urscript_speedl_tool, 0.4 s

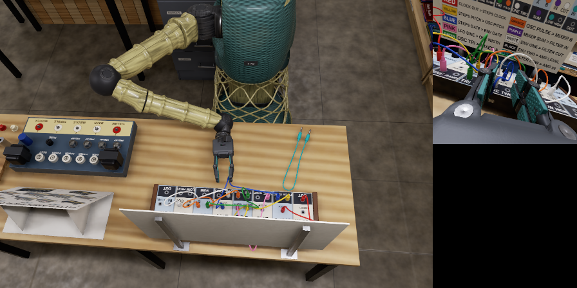R -59 1215 499, 1 3 -100, -100 0 -1, 38. Base. Camera 2160, -6 88 46, 100 7 0

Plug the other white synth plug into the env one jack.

speedl(in_tool([0.015, -0.028, 0.002, 0.01, 0.01, 0.00]), a=5)
rq_move(177)
set_base([0.000, 0.000, 0.000])
